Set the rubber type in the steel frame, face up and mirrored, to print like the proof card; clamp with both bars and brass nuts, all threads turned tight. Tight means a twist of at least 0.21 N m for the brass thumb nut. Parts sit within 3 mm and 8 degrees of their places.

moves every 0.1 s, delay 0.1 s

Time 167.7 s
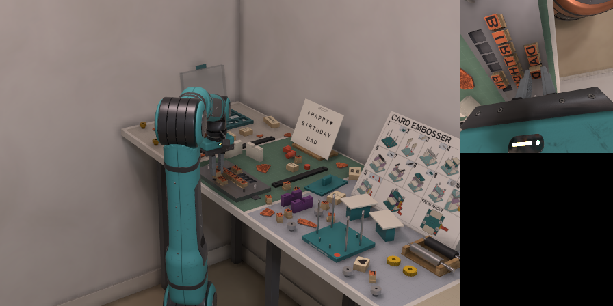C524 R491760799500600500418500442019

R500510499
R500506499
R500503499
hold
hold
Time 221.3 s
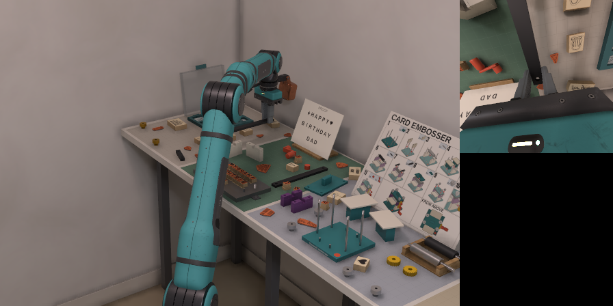C524 R535747887500600500439500579022

R471498457500478500500
R469498455500475501500
R468499454500472501500
R468499454500470501500
R468498453500468500500
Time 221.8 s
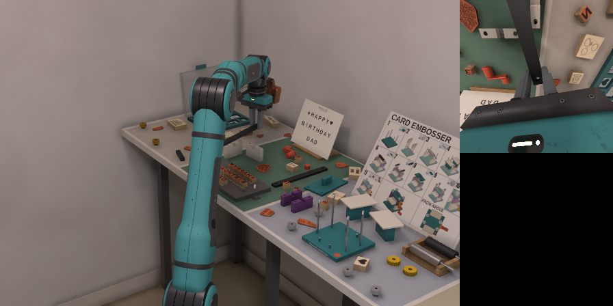C524 R524747871500600500418500557022

R467498453500467500500
R467498453500467500500
R467498453499467501500
R468498454499467501500
R468498454499467501500
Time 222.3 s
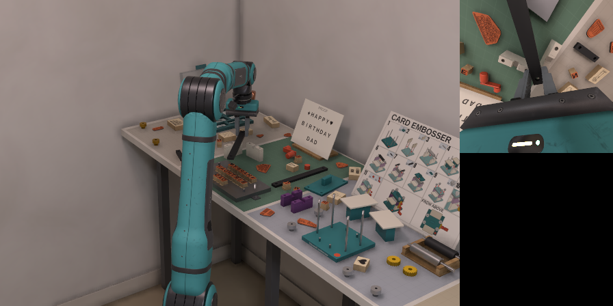C524 R511747853501600500401501515022

R468498454500468501500
R468498453500469500500
R467499453500471500500
R468500454500473500500
R469504456499476501500
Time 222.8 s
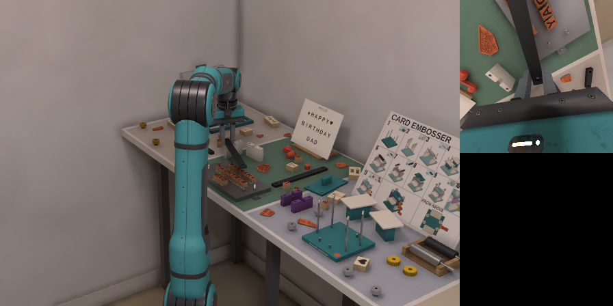C524 R498747834500600500405501470022

R472509459499480501500
R477515466499485501500
R481520473500489500500
R488521481
R492520488500496500500
